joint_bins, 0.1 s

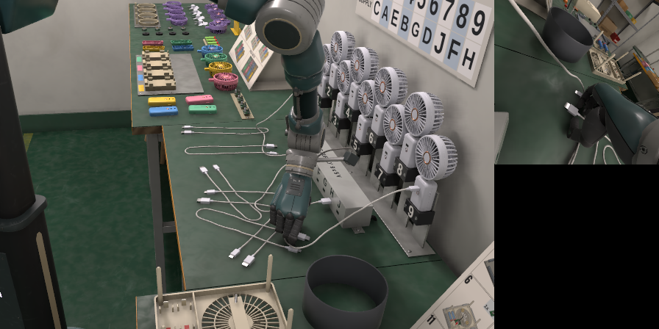R joints 2 76 -63 74 -92 65 -2, 112 -541 797, -1 1 -100, -100 6 1, 12, tips 18 28 106, 17 66 108, 6 43 74, -10 40 66, -22 39 59. Torso joints 878. Base. Camera -738 -602 1470, 85 17 -51, 22 -97 4

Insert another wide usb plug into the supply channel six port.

127 128 129 127 132 128 130 9 128 132 126 129 123 126 128 128 128 128 128 127 128 128 128 128 128 128 128
